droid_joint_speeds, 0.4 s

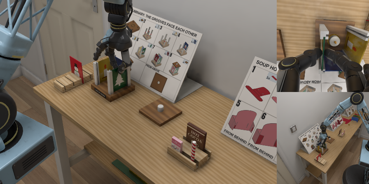R joints 18 32 25 112 -16 38 -61, 670 38 132, 2 6 -100, 23 97 6, 3, tips 0 -14 176, 30 112 166, 0 12 178, -30 112 166. Torso joints 515. Camera -317 -746 875, 68 47 -57, 57 -82 -1

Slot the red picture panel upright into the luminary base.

[0.02, -0.08, 0.02, 0.01, 0.04, 0.04, 0.01, 0.92, 0.000, -0.011, 0.000, 0.000, 0.022, -0.017, 0.000, 0.014, 0.001, 0.000, 0.022, -0.017, 0.000]
